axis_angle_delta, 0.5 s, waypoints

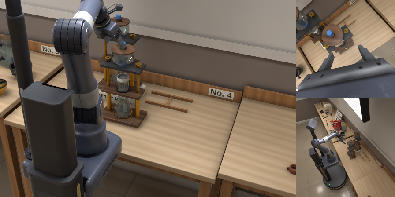R 359 20 1194, 46 -18 -87, -36 -93 0, 80. Base. Camera -970 -592 1878, 79 27 -55, 35 -94 4

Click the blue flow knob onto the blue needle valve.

done
